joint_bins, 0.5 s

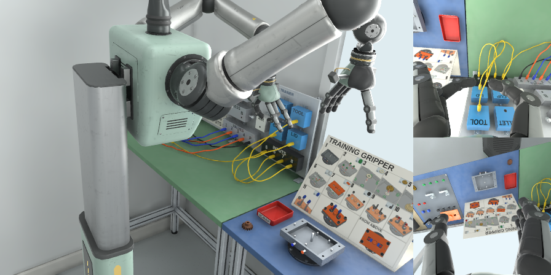R joints 151 44 -136 108 -80 39 51, 478 -313 1336, 0 0 -100, 0 100 0, 126, tips 0 -75 145, 23 74 147, 0 74 147, -23 74 147. L joints 117 19 -115 108 -68 13 94, 514 71 1171, 11 2 -99, -12 99 0, 21, tips 0 20 129, 23 -99 132, 0 -18 131, -23 -102 129. Torso joints 913. Base. Camera -353 -964 1707, 47 78 -42, 87 -49 6

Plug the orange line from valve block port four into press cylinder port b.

128 128 128 128 128 128 128 255 128 128 128 128 128 128 128 128 128 128 128 128 129 130 131 138 127 126 136 41 128 128 128 128 128 128 128 128 128 128 128 128 128 128 128 128
